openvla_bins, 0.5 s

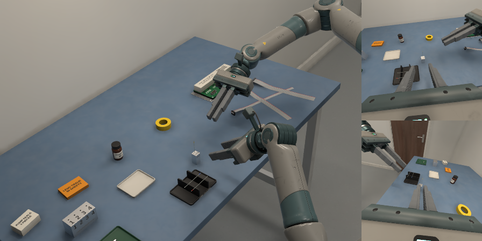R 106 -15 1534, -51 80 -32, -81 -32 50, 10. L 117 91 1397, -51 19 84, 67 -52 52, 46. Camera 1030, -6 -80 -60

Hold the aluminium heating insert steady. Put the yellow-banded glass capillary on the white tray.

118 150 130 122 121 124 18 117 140 163 122 122 129 93
